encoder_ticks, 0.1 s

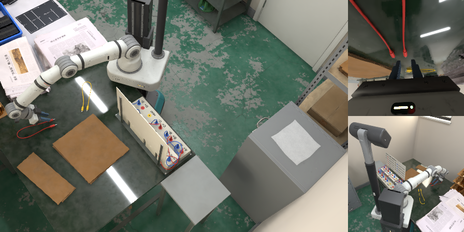R joints 39 74 47 7 99 9, 537 -353 50, -41 49 -77, -77 -64 0, 28. Torso joints 480. Base. Camera 1341 448 1888, -50 -4 -87, -26 96 10
2494,2887,2579,2130,3173,2154,28,480,0,0,2048

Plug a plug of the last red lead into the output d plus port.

2493,2887,2582,2131,3170,2154,23,480,0,0,2048
